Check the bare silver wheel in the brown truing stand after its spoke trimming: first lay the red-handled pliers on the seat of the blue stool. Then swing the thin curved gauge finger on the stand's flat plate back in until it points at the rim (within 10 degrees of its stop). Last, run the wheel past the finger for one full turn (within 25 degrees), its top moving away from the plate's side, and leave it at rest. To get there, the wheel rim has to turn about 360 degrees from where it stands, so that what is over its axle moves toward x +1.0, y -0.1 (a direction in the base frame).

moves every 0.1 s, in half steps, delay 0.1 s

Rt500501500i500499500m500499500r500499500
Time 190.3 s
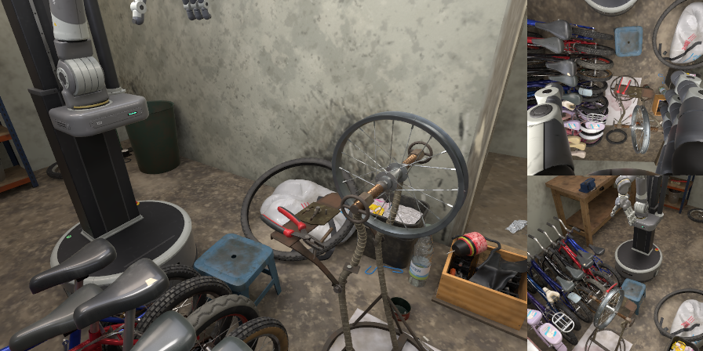C527 R442501475500600500563500578152t500408676i530590678m500590678r470590678e359449526

R509516496500514498500t500509500i500491500m500491500r500491500
R523542487501536496500t500512500i500488500m500488500r500488500
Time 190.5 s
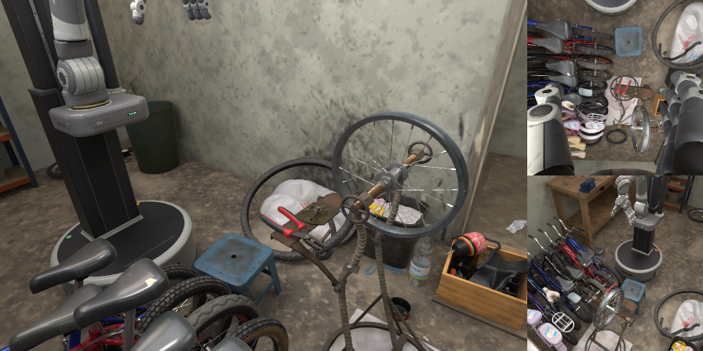C527 R443502475501600500566500575152t500410676i530587679m500587679r470587679e359449526

R535566479501556496500t500511499i500489499m500489499r500489499
R544582475501570494500t500508499i500490499m500490499r500490499e531508490
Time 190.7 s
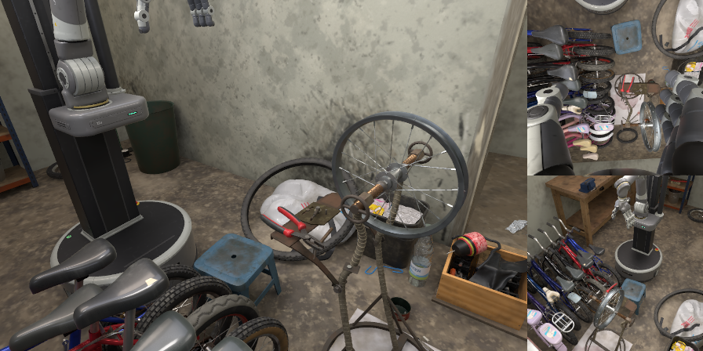C527 R447509473502600500580498560136t500419676i530578678m500578678r470578678e362450524

R551592474500576492500t500507500i500496500m500496500r500496500e536510493
R553594474500578492500t500506500i500495500m500495500r500495500e540512494
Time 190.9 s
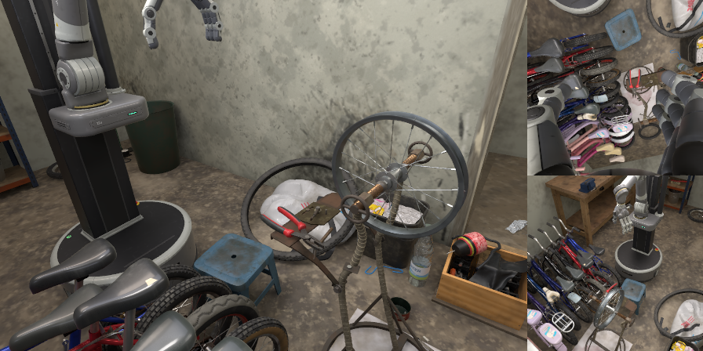C527 R451517471503600500591497541129t500422676i530574678m500574678r470574678e364451523

R551594472500580490500t500501502i500496501m500496501r500496501e542516493
R553596473500582490500t500497500i500498500m500498500r500498500
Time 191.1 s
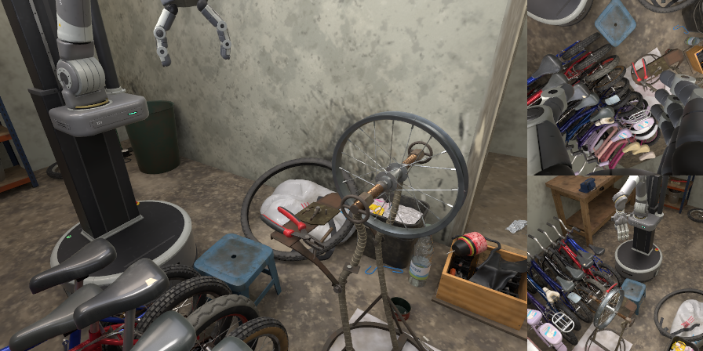C527 R458530467506600499600494504123t500425677i530572678m500572678r470572678e371453522

R553596473500584490500t500502499i500499500m500499500r500499500
R555600471502586490500t500502500i500499500m500499500r500499500
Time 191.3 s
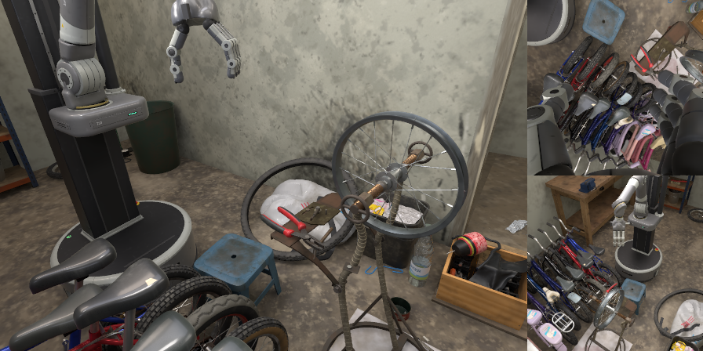C527 R464541464508600497595491472124t500423677i530571678m500571678r470571678e377456520

R558604467505588487500t500515501i500493501m500493501r500493501
R561610466507590485500t500502500i500499500m500499500r500499500
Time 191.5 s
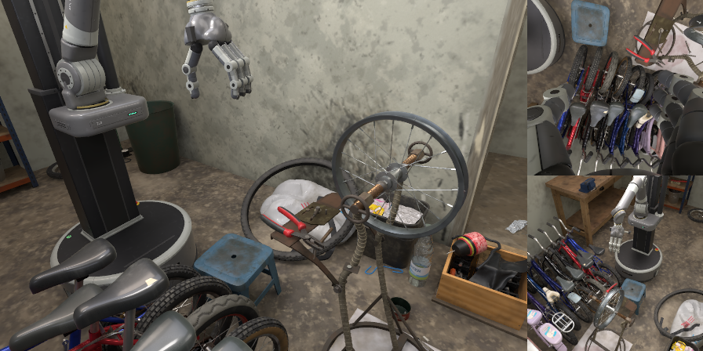C527 R469549461509599496585490448122t500425677i530570678m500570678r470570678e381458519

R562612468508594483500t500510500i500495500m500495500r500495500
R562614466508596483500t500496498i500503499m500503499r500503499
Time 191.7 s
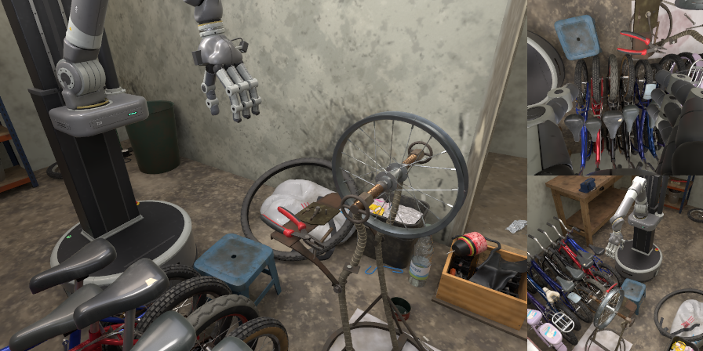C527 R477565456513599495554488416113t500431677i530567679m500567679r470567679e393466516

R562612466508596483500
R560610468508594483500t500495499
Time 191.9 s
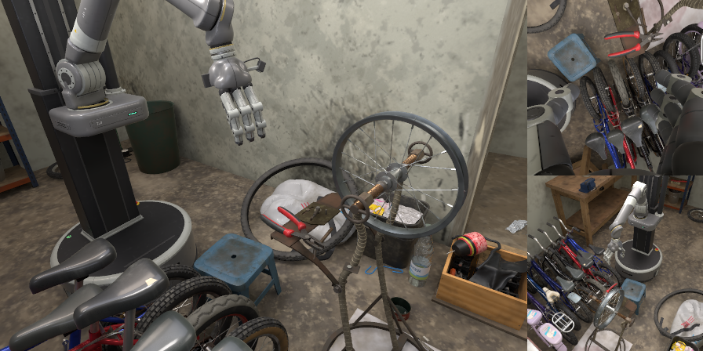C527 R484577453516598493519490402115t500430676i530568678m500568678r470568678e401473515

R557606471508588483500i500502500m500502500r500502500
R553602473508576483500t500499500
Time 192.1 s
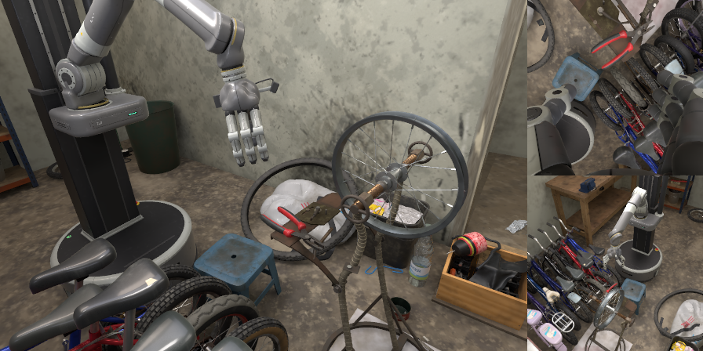C527 R489586450517598491493492401118t500428676i530570678m500570678r470570678e405476514

R551602474507564485500
R550600476509558486500
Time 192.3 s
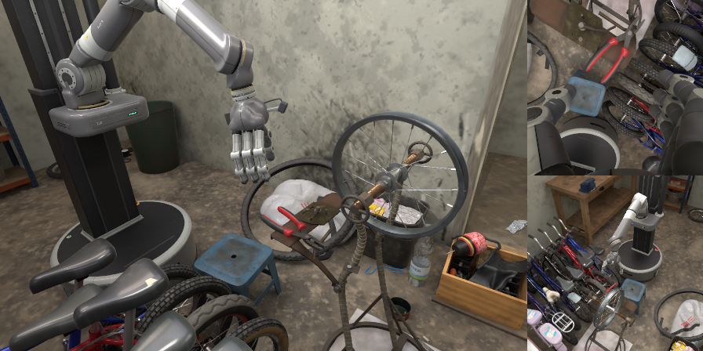C527 R495598447519598489465497406119t500428676i530570678m500570678r470570678e413485513

R548598478509556486500
R541586480507548487500
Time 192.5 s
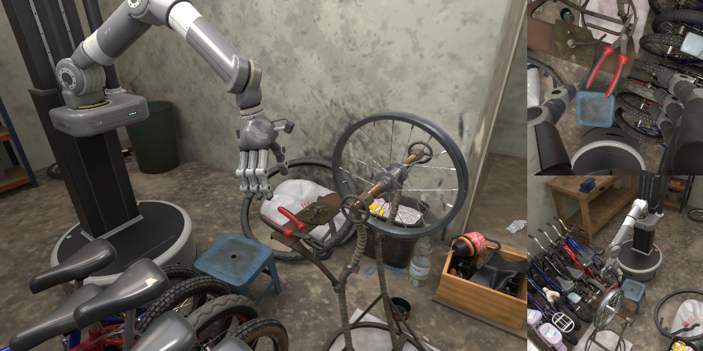C527 R501611444522597489441504419120t500428676i530571678m500571678r470571678e421499511

R532564486504536491500
R520538492502524492500
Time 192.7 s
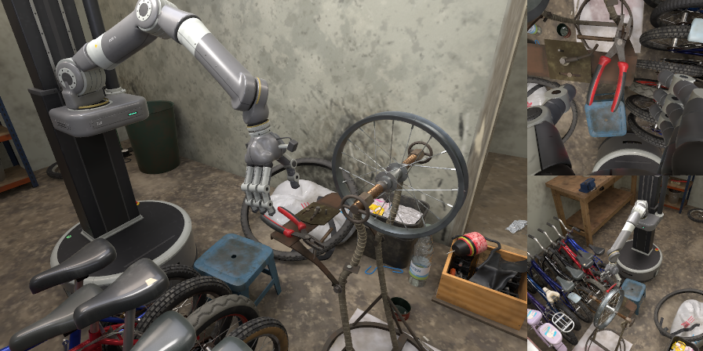C527 R504618443522597488432506427120t500428676i530571678m500571678r470571678e423503510

R509516496
R502502498
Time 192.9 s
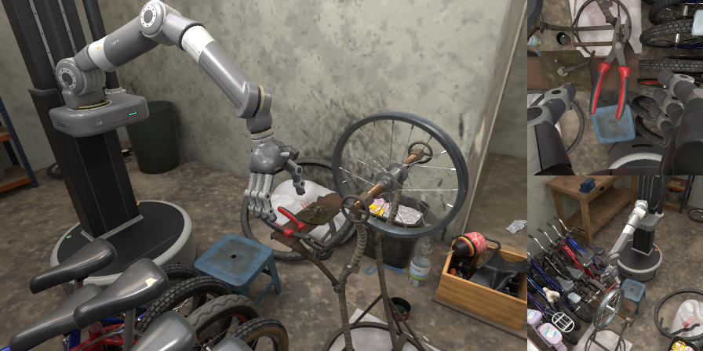C527 R506621442523596487427508432120t500428676i530571678m500571678r470571678e425508510

hold
R500500500500500500500
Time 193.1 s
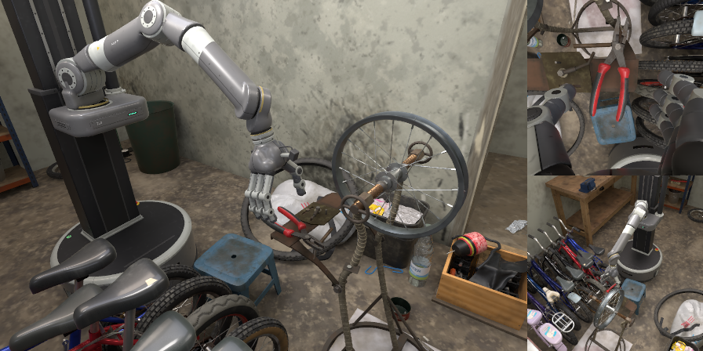C527 R506621442524596486427508432120t500428676i530571678m500571678r470571678e425508510

R500500500
hold
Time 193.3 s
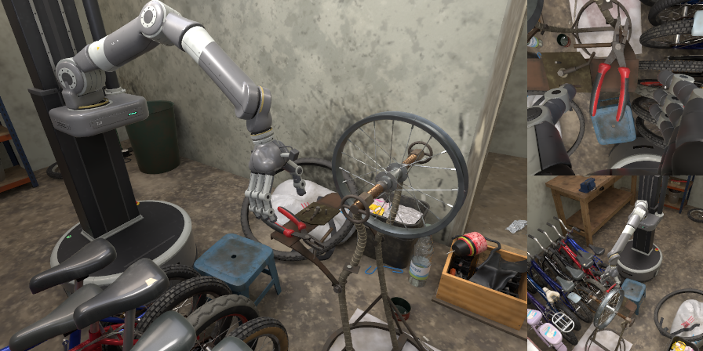C527 R506621442524596487427508432120t500428676i530571678m500571678r470571678e425508510

R502506500t500506500i500495500m500495500r500495500
R502516498
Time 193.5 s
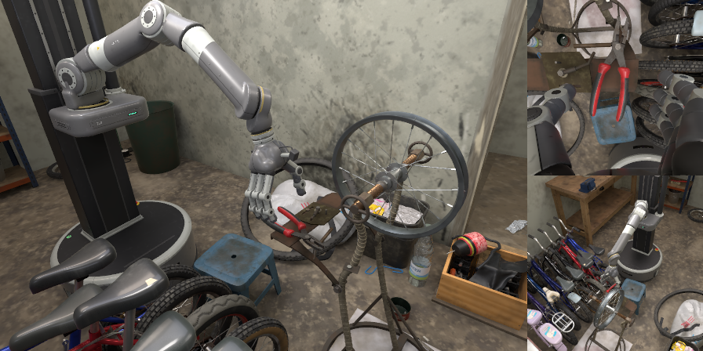C527 R506621442524596487427508432119t500428676i530570678m500570678r470570678e425508510

R505534495t500505500i500495500m500495500r500495500
R505550495500498500500i500495500m500495500r500495500
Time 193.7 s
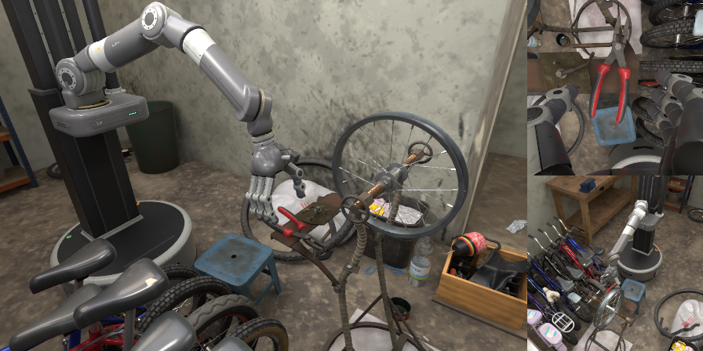C527 R507625441524596487427508432110t500432676i530566678m500566678r470566678e426511509

R505560497i500495500m500495500r500495500
R505558497t500502500i500495500m500495500r500495500
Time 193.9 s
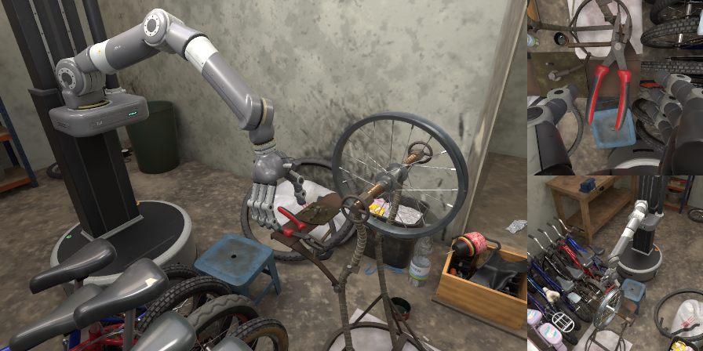C527 R507630441523596487428508431108t500433676i530564678m500564678r470564678e427513508

R503550497t500503500i500495500m500495500r500495500
R500536498t500504500i500495500m500495500r500495500
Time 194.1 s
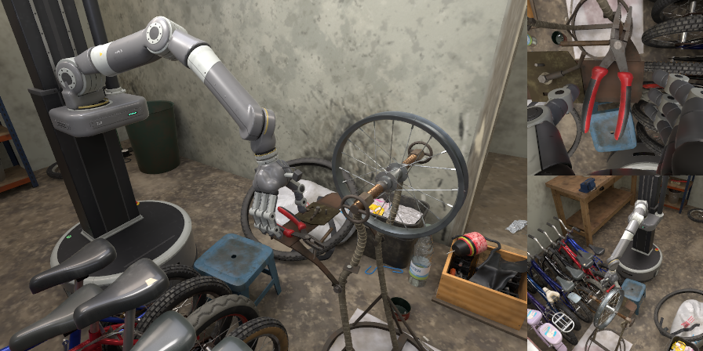C527 R508637441523596487428508431103t500434676i530561678m500561678r470560678e428520506

R498522498t500504500i500495500m500495500r500495500
R498512498t500504500i500495500m500495500r500495500
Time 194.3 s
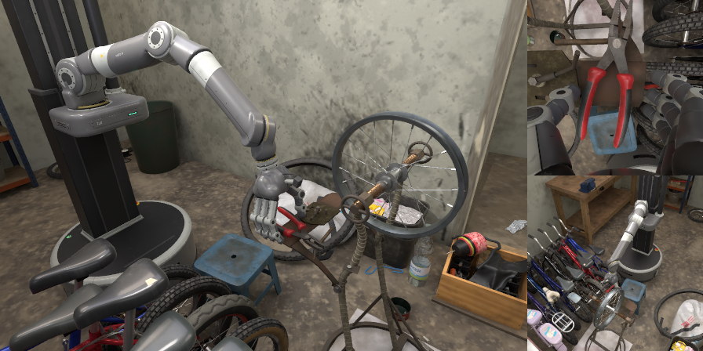C527 R508640440524596487428508431098t500436676i530558678m500558678r470558678e429522506

R497508495t500504500i500495500m500495500r500495500
R495506495t500499500i500495500m500495500r500495500
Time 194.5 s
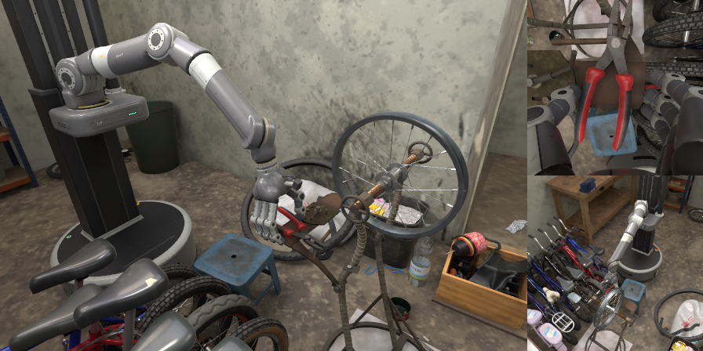C527 R508641440524596487428508431096t500436676i530555678m500556678r470555678e429522505

R495506493i500495500m500495500r500495500
R495506493500500500500i500495500m500500501r500495500
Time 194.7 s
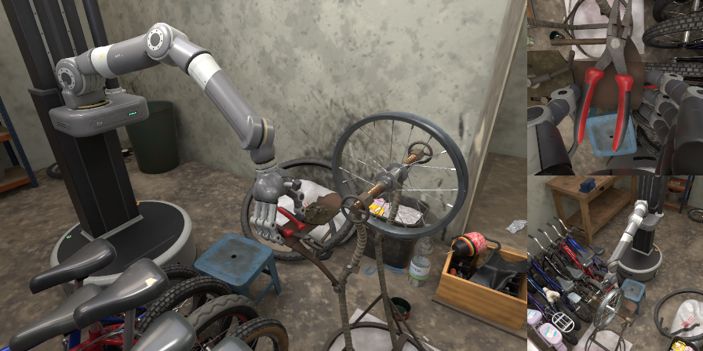C527 R507641440524596487428509431095t500435676i530553678m500553678r470553678e428522505

R495504493i500495500m500501500r500495500
R493502492t500502500i500495500r500495500
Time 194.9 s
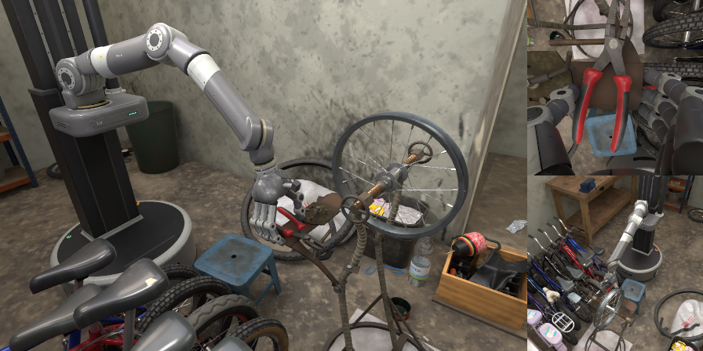C527 R507641439525596488428510431096t500433675i530550678m500553678r470550678e428522504

R493502492i500495500r500495500
R495502493i500495500r500495500
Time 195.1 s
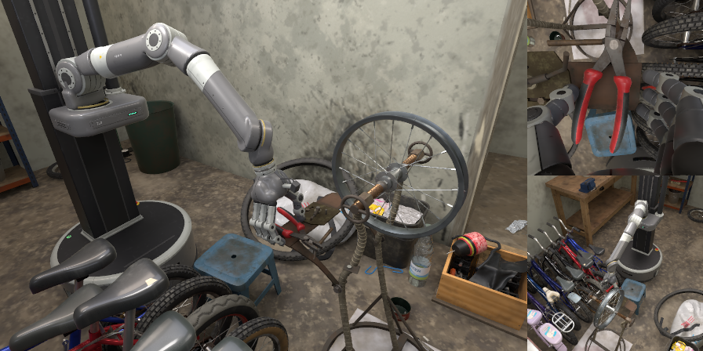C527 R506641438525596487428510431097t500433675i530547678m500553678r470547678e428522504

R495502493i500495500r500495500
R495500493i500495500r500495500
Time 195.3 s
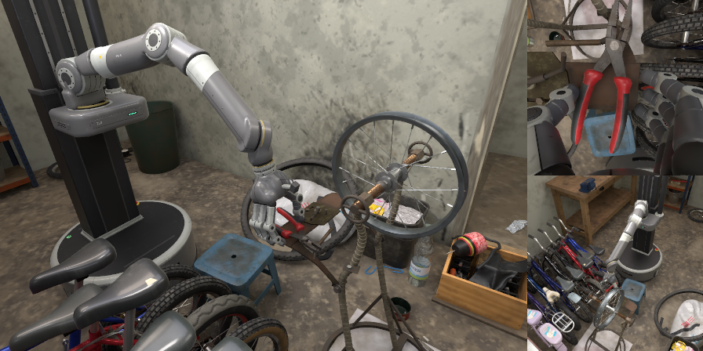C527 R506641438525596487428510431097t500433675i530544678m500553678r470544678e428522503

R495500493i500495500r500495500
R495500493i500495500r500495500
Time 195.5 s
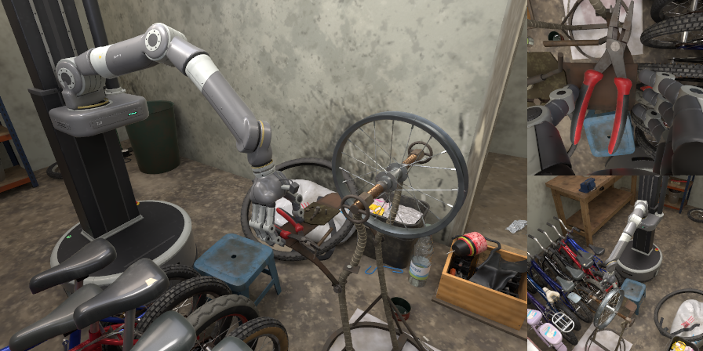C527 R505641437524596487428509431097t500434675i530541678m500553678r470541678e427522503

R495500493i500495500r500495500
R495498493i500495500r500495500
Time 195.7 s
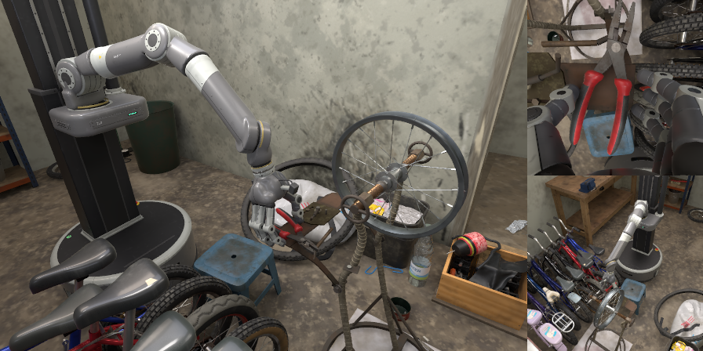C527 R505641436524596487428509431096t500434675i530539678m500553678r470539678e427522502

Ri500495500r500495500
R498500498i500495500r500495500
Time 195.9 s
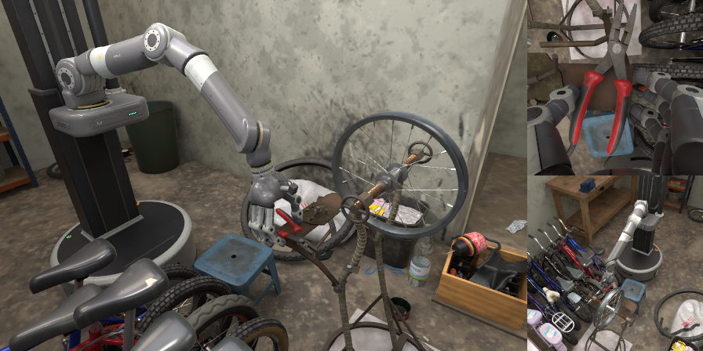C527 R505641436524596487428509431096t500434675i530536678m500553678r470536678e427522502

Ri500495500r500495500
Ri500495500r500495500
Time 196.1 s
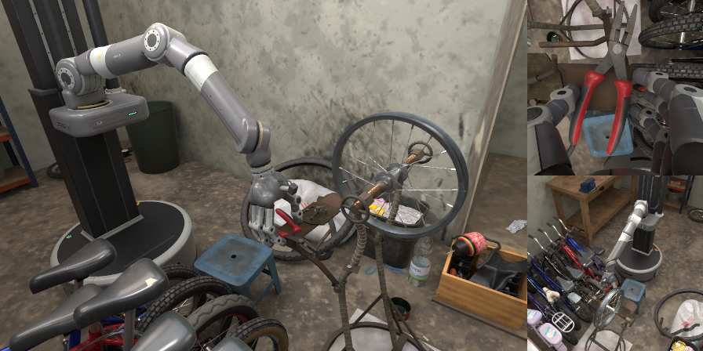C527 R505641435524596487428509431096t500434675i530533678m500553678r470533678e427522502

Ri500495500r500501500
Ri500495500r500501500
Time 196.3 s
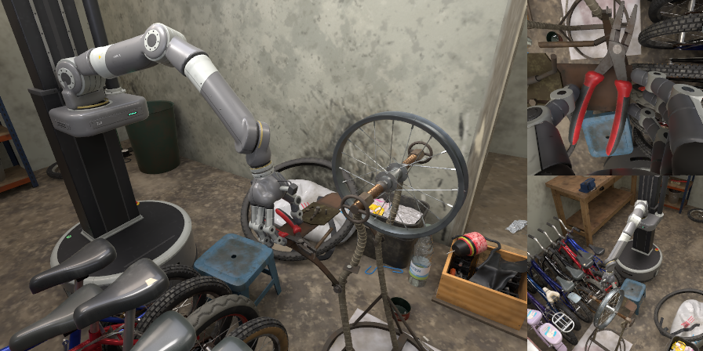C527 R504641435524596487428509431096t500434675i530529678m500553678r470532678e427522502

Ri500495500
Ri500495500
